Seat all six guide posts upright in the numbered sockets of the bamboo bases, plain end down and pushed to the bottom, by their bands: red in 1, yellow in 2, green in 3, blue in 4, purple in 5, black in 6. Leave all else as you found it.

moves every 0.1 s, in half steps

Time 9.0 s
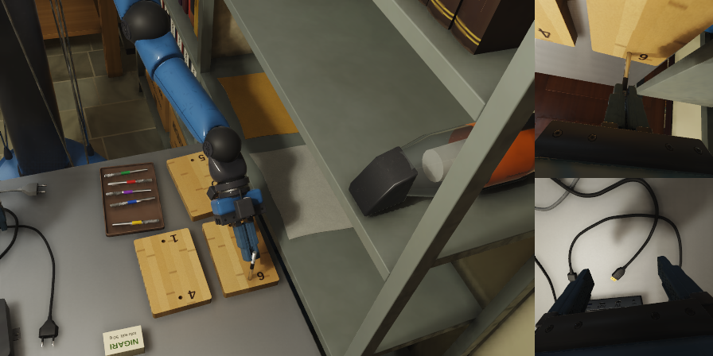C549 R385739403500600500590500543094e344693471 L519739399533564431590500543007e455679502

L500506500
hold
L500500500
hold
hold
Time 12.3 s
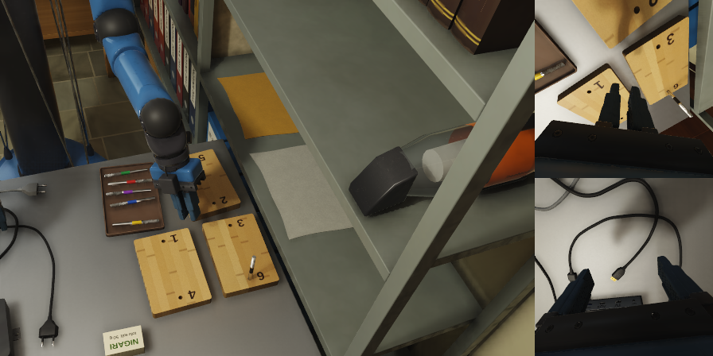C549 R385739403500600500590500543094e344693471 L487741424528592472589464472016e437692514

L440506530527522489500
L440506530528522487500
L441508529530522489500
L442506526528522490500
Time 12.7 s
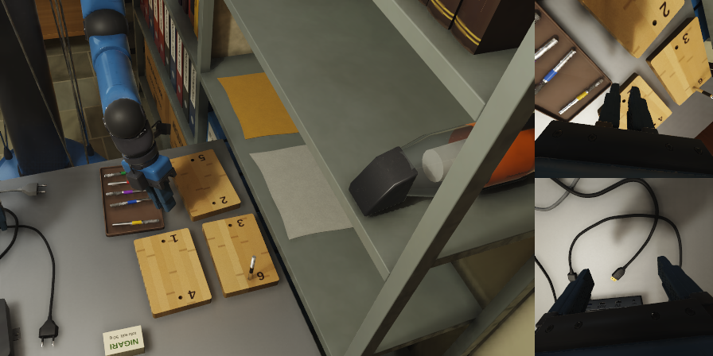C549 R385739403500600500590500543094e344693471 L472743432533593488578466447016e431694515

L443508525527522489500
L444510527527522489500
L448510524527520489500
L451508522527520489500
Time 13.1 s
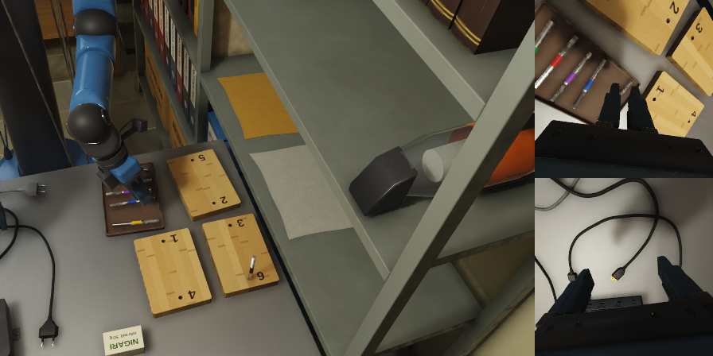C549 R385739403500600500590500543094e344693471 L460745437541591501564472429016e425695516

L454508519527522489500
L457510519527522489500
L461512516527522489500
L466512512527522489500
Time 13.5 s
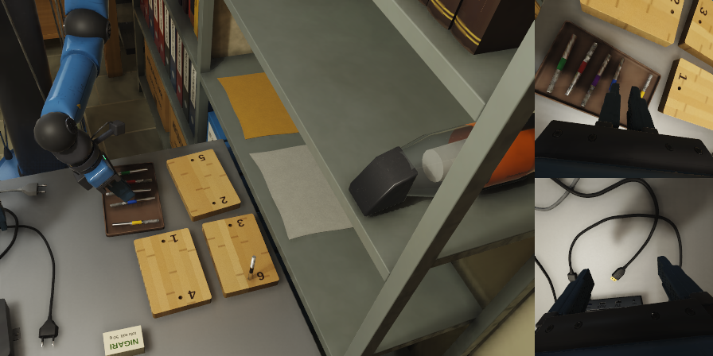C549 R385739403500600500590500543094e344693471 L450747441550586512549483414016e421694514

L475512510527520489500
L479512506525520490500
L487510503522518492500
L494508502518514493500
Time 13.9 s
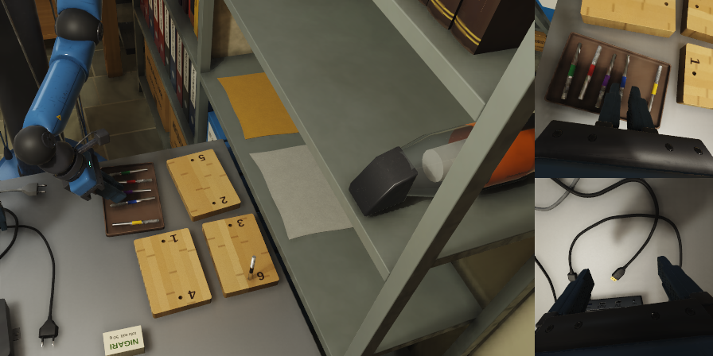C549 R385739403500600500590500543094e344693471 L447750442559579519535497406016e417693510

L497506500511508494500
L497504500506504498500
L500500500
L500500500500502500500
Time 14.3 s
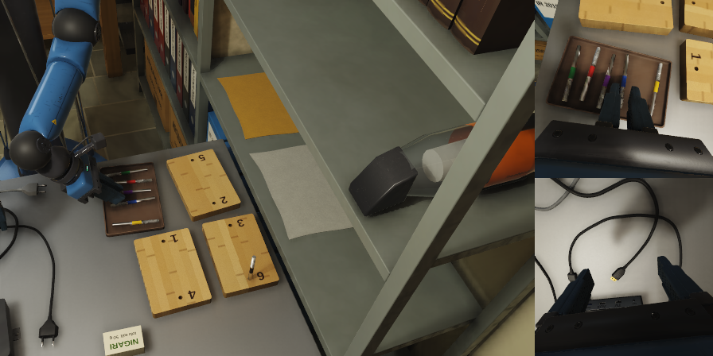C549 R385739403500600500590500543094e344693471 L446751442561577520532500405016e416691508

hold
hold
L504510502500498500500
L508522504
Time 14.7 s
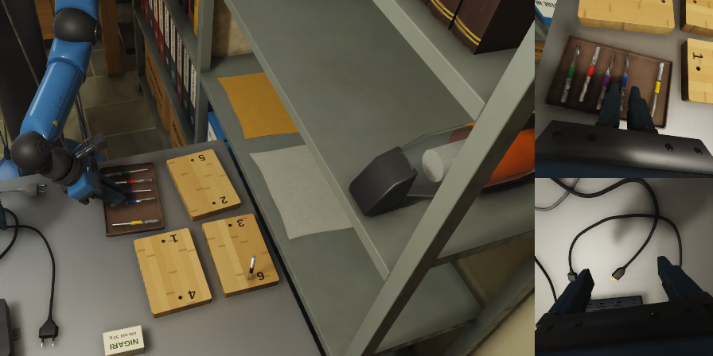C549 R385739403500600500590500543094e344693471 L447752442561577521532500405016e417691508

L511526504
L509522505
L507516502
L504510502
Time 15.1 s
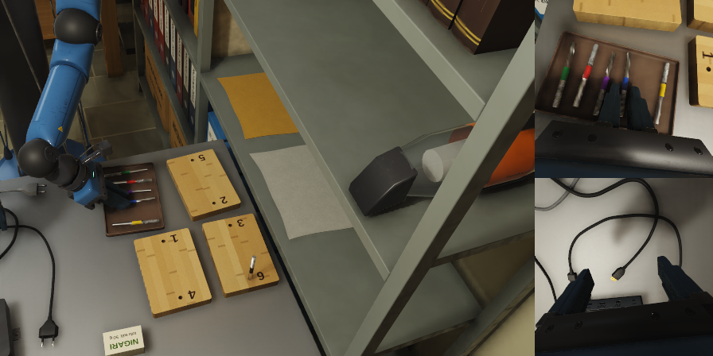C549 R385739403500600500590500543094e344693471 L449757443561577521532500405016e417691508

hold
hold
L500500500500500500484
hold
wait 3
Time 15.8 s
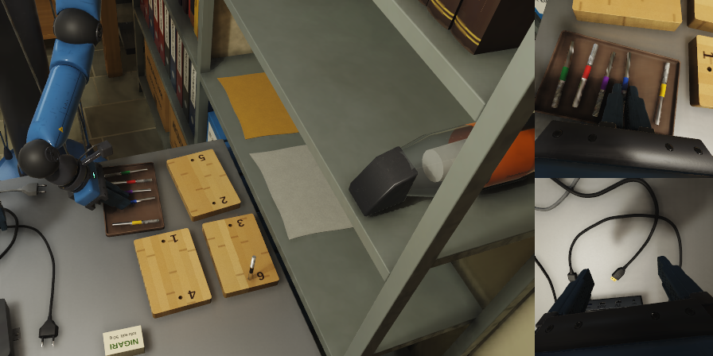C549 R385739403500600500590500543094e344693471 L449757443561577521532500405007e417691508

hold
hold
hold
L500492500495496504500
L502482499491492507500
